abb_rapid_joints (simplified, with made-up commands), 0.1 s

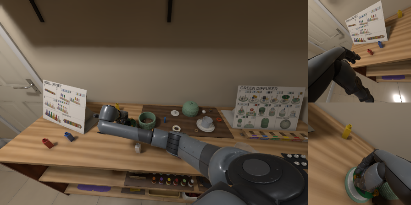R joints 46 12 -48 76 6 -96 88, 648 -43 60, -1 1 -100, 80 -60 -1, 9, tips 16 34 123, 25 61 124, 6 57 124, -14 42 57. L joints -6 57 37 135 66 -99 20, 426 428 292, 0 1 -100, -100 0 0, 96, tips 17 13 122, 29 -106 123, 6 -107 125, -18 -107 121. Torso joints 704. Base. Head -25 38. Camera 127 -36 612, 71 -33 -62, -43 -90 0
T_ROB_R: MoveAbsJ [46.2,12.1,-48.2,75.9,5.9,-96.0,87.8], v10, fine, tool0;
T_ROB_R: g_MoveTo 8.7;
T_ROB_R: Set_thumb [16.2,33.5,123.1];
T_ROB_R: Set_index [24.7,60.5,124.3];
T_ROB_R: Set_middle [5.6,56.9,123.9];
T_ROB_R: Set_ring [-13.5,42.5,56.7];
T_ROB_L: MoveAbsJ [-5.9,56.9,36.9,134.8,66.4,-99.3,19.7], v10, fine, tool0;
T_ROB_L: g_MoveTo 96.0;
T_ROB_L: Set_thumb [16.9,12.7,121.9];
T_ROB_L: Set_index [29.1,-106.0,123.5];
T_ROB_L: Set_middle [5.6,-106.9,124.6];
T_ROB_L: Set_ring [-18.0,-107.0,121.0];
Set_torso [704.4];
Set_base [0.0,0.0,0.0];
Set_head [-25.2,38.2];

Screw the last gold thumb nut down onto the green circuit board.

T_ROB_R: MoveAbsJ [47.9,9.1,-47.9,71.3,4.6,-100.2,93.7], v200, fine, tool0;
T_ROB_R: g_MoveTo 0.0;
T_ROB_R: Set_thumb [18.1,44.8,119.8];
T_ROB_R: Set_index [23.8,55.0,122.4];
T_ROB_R: Set_middle [5.6,53.4,122.2];
T_ROB_R: Set_ring [-13.4,42.7,56.5];
T_ROB_L: MoveAbsJ [-5.9,56.9,36.9,135.1,66.4,-99.4,19.8], v20, fine, tool0;
Set_base [0.1,0.0,0.0];
Set_head [-25.1,38.2];
